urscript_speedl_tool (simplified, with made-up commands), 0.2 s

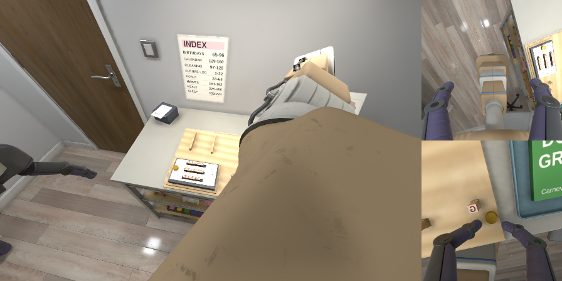R 298 648 270, 0 100 0, 89 0 -46, 33, tips 0 -25 146, 0 25 146. L -290 289 88, 0 100 0, 50 0 87, 126, tips 0 75 146, 0 -74 147. Base. Head -60 50. Camera 698, 0 77 64, 100 0 0

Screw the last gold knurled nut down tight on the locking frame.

right: speedl(in_tool([0.001, 0.003, 0.004, 0.00, 0.00, 0.00]), a=5)
right: rq_move(188)
right: set_thumb([0.000, 0.000, 0.000])
right: set_index([0.000, 0.000, 0.000])
left: speedl(in_tool([0.000, 0.000, 0.000, 0.00, 0.00, 0.00]), a=5)
left: rq_move(0)
left: set_thumb([0.000, 0.000, 0.000])
left: set_index([0.000, 0.000, 0.000])
set_base([0.000, 0.000, 0.00])
set_head([0.00, 0.00])
